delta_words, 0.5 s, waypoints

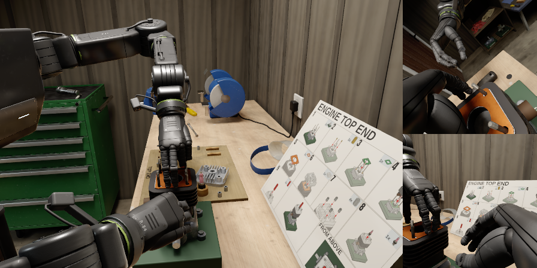R -73 287 400, -4 63 78, 87 -36 34, 11, tips 13 27 105, 18 51 105, 3 51 105, -10 52 102, -23 53 92. L -74 287 541, 2 100 -2, -12 2 99, 74, tips 13 4 104, 20 -83 105, 5 -83 105, -8 -34 53, -18 -33 48. Base. Camera 462, -1 35 94, 100 4 0

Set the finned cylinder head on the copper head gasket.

R right 0i500501500m500500500r500500500l500500500 L up 43 tipaway 0 open 1t500500500i500500500m500500500r500500502l500500501 B500500500
